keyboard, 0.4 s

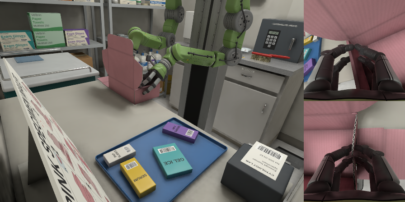R -147 375 942, -28 90 -32, -68 5 73, 0, tips 19 -7 146, 18 6 144, -18 7 145, -18 -5 145. L -29 337 764, -62 55 -56, -39 40 83, 0, tips 18 7 144, 18 -8 140, -18 -10 146, -18 17 145. Base. Camera 1279, 2 46 89, 100 -5 0

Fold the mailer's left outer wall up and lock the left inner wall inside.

L> thumb 0 -20 -11 index 0 27 -15 middle 0 27 -18 ring 0 -29 -13
